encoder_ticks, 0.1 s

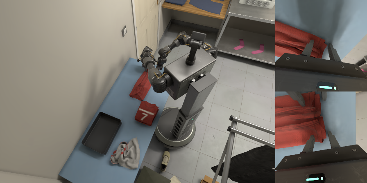R joints 73 11 -112 93 -50 -25 -47, 477 -30 17, 18 21 -96, 55 -83 -8, 45. L joints 75 -17 -136 28 -60 36 0, 568 29 16, -18 -3 -98, 53 -84 -8, 48. Torso joints 843. Base. Camera -465 725 1573, 46 -24 -85, -55 -83 -6
2884,2176,772,3108,1475,1763,1511,45,2904,1858,505,2371,1370,2462,2045,48,843,0,0,2048

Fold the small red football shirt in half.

2881,2172,772,3103,1476,1763,1510,37,2897,1853,486,2357,1375,2481,2045,37,843,0,0,2048
